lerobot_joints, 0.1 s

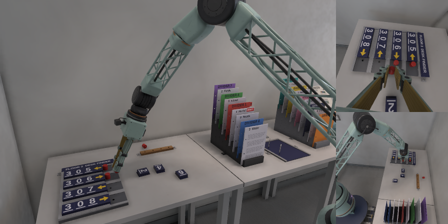R joints -18 43 99 41 29 -88, 839 382 83, 14 38 -92, 95 -31 1, 21. Torso joints 16. Base. Camera -17 749 639, 75 -58 -31, -61 -79 0
{"j1.pos": -18.4, "j2.pos": 43.4, "j3.pos": 98.5, "j4.pos": 40.7, "j5.pos": 29.1, "j6.pos": -87.9, "grip.pos": 12, "t1.pos": 16.2, "forward.pos": 0.0, "left.pos": 0.0, "turn_left.pos": 0.0}

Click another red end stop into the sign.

{"j1.pos": -16.7, "j2.pos": 43.3, "j3.pos": 102.2, "j4.pos": 59.1, "j5.pos": 29.6, "j6.pos": -107.3, "grip.pos": 0, "t1.pos": 16.2, "forward.pos": 0.0, "left.pos": 0.0, "turn_left.pos": 0.0}
